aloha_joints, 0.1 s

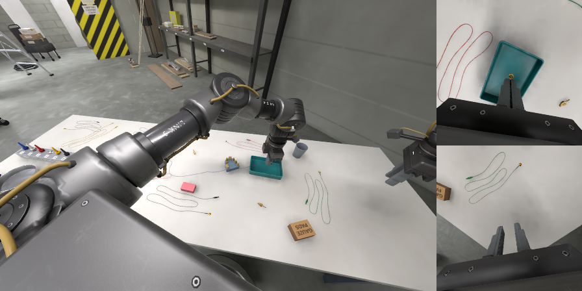R joints 117 34 -126 82 -73 25 -121, 593 -358 192, 0 0 -100, 97 -24 0, 22. L joints 96 -9 -121 57 -65 22 93, 603 8 57, 0 0 -100, -92 -40 0, 1. Torso joints 726. Base. Head 26 46. Camera 122 35 603, 62 31 -72, 44 -90 0
[1.677, -0.162, -2.115, 0.990, -1.138, 0.387, 1.625, 0.01, 2.034, 0.588, -2.206, 1.424, -1.267, 0.428, -2.119, 0.20, 0.726, 0.000, 0.000, 0.000, 0.455, 0.803]

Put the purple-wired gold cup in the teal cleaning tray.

[1.639, -0.162, -2.125, 0.976, -1.119, 0.364, 1.619, 0.00, 2.034, 0.588, -2.206, 1.424, -1.267, 0.428, -2.120, 0.20, 0.726, 0.000, 0.000, 0.000, 0.455, 0.803]
